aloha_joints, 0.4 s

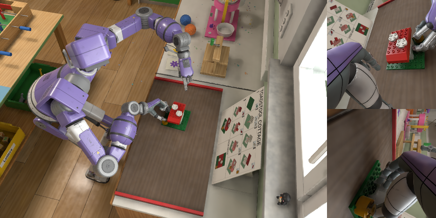R joints 83 35 -74 133 12 -65 -14, 479 29 46, 80 -5 -60, 4 100 -3, 42, tips 16 19 124, 24 76 125, 6 76 126, -10 40 67. L joints 122 64 -81 104 104 -62 -23, 530 199 130, 0 0 -100, -50 87 0, 56, tips 15 2 125, 15 -95 126, 7 -43 74, -10 -40 66. Torso joints 288. Base. Camera 664 -801 1290, -13 56 -81, 97 24 0
[2.135, 1.109, -1.413, 1.811, 1.816, -1.085, -0.396, 0.59, 0.015, 0.002, 0.125, 0.015, -0.095, 0.126, 0.007, -0.043, 0.074, -0.010, -0.040, 0.066, 1.454, 0.605, -1.290, 2.318, 0.211, -1.131, -0.246, 0.43, 0.016, 0.019, 0.124, 0.024, 0.076, 0.125, 0.006, 0.076, 0.126, -0.010, 0.040, 0.067, 0.288, 0.000, 0.000, 0.000]

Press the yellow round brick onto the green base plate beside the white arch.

[2.135, 1.109, -1.413, 1.812, 1.815, -1.085, -0.394, 0.58, 0.016, 0.002, 0.125, 0.015, -0.095, 0.126, 0.007, -0.043, 0.074, -0.010, -0.040, 0.066, 1.466, 0.633, -1.269, 2.362, 0.246, -1.151, -0.245, 0.44, 0.019, 0.018, 0.125, 0.024, 0.075, 0.125, 0.006, 0.075, 0.126, -0.010, 0.040, 0.067, 0.288, 0.000, 0.000, 0.000]
